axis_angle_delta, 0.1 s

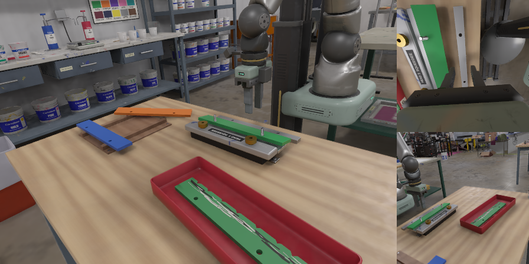R -48 -384 73, 1 0 -100, 0 100 0, 37. Base. Camera 329 -962 341, -65 61 -44, 71 70 -9

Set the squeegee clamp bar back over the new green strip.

position: 0.0 0.0 -0.7; rotation: 1.00 -0.01 -0.01 0.1
base: 0.0 0.0 0.0
